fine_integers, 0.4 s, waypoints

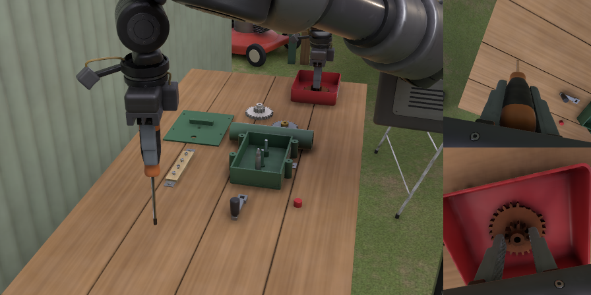R 349 -571 41, 0 0 -100, 8 -100 0, 32. L 451 390 293, 0 0 -100, 30 -95 0, 29. Base. Camera 98 1060 721, 29 -82 -49, -94 -33 -1
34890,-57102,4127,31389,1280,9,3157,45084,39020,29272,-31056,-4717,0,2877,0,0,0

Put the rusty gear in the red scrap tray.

36655,-54254,9371,31396,1268,43,3157,45077,39022,29317,-31056,-4717,-4,36,3,0,-1
